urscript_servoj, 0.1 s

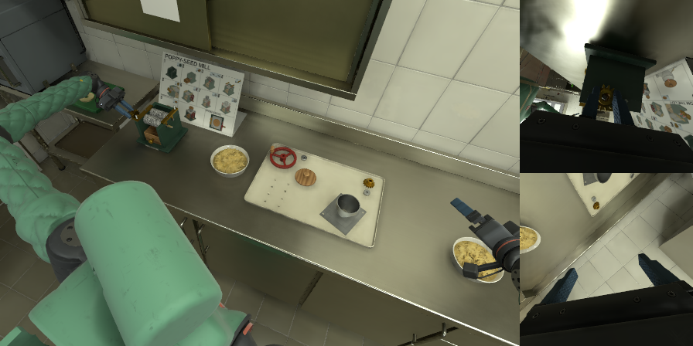R joints 101 100 -79 130 -88 48 -134, 604 -490 415, 80 34 -50, -6 87 49, 110. L joints 73 86 -86 69 -31 89 74, 633 789 114, 13 -82 -56, 99 15 1, 24. Torso joints 667. Base. Camera 35 -197 999, 55 28 -79, 51 -86 5
servoj([1.7554, 1.7488, -1.3773, 2.2729, -1.5283, 0.8375, -2.3442]) # right
rq_move(0) # right
servoj([1.2686, 1.4924, -1.5042, 1.2021, -0.5455, 1.5568, 1.2896]) # left
rq_move(200) # left
set_torso([0.667])
set_base([0.000, 0.000, 0.0000])

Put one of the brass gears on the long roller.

servoj([1.2671, 1.4930, -1.5034, 1.2091, -0.5436, 1.5510, 1.2921]) # left
rq_move(255) # left
set_base([0.000, 0.000, 0.0003])
